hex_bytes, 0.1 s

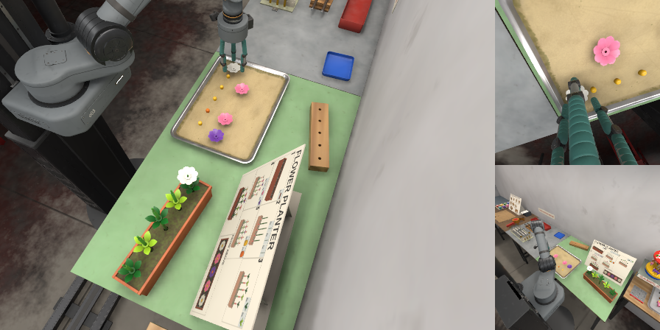R -28 836 888, 0 100 0, 2 0 -100, 60. Base. Camera 871, 3 88 48, 100 -3 0

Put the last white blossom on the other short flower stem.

801803822800800800875800800800
